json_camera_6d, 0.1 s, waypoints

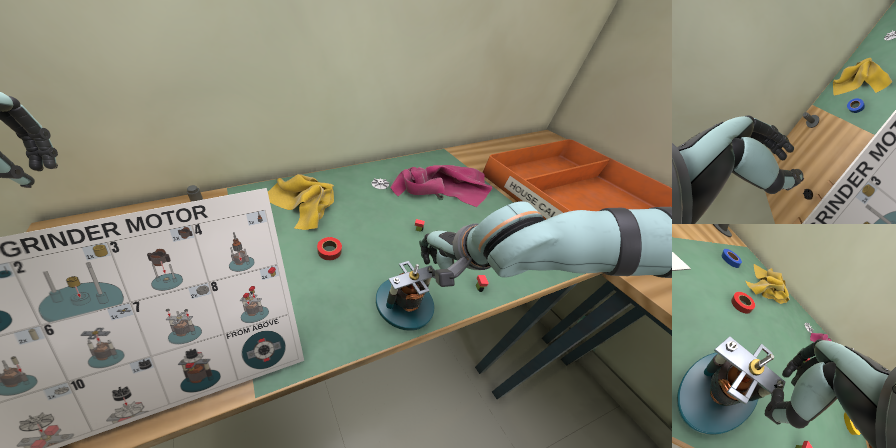R 175 85 517, -1 73 68, -22 -67 71, 10, tips 14 23 91, 14 56 92, 5 36 62. L -347 -63 320, -2 73 69, 22 67 -71, 23, tips 13 -22 104, 20 -57 105, 5 -57 106. Base. Camera 507, 2 -73 -69
{"right": {"position": [0.175, 0.085, 0.517], "rotation": [-0.974, 0.145, -0.172, -0.224, -0.665, 0.712], "gripper": 0.010, "thumb": [0.014, 0.023, 0.091], "index": [0.014, 0.056, 0.092], "middle": [0.005, 0.036, 0.062]}, "left": {"position": [-0.347, -0.063, 0.320], "rotation": [0.976, -0.135, 0.171, 0.217, 0.672, -0.708], "gripper": 0.023, "thumb": [0.013, -0.022, 0.104], "index": [0.020, -0.057, 0.105], "middle": [0.005, -0.057, 0.106]}, "base": [0.000, 0.000, 0.000]}

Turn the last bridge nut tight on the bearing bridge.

{"right": {"position": [0.175, 0.084, 0.519], "rotation": [-0.833, 0.370, -0.412, -0.553, -0.580, 0.598], "gripper": 0.011, "thumb": [0.014, 0.023, 0.090], "index": [0.014, 0.056, 0.092], "middle": [0.005, 0.036, 0.062]}, "left": {"position": [-0.348, -0.063, 0.321], "rotation": [0.976, -0.136, 0.171, 0.218, 0.672, -0.708], "gripper": 0.023, "thumb": [0.013, -0.022, 0.104], "index": [0.020, -0.057, 0.105], "middle": [0.005, -0.057, 0.106]}, "base": [0.000, 0.000, 0.000]}
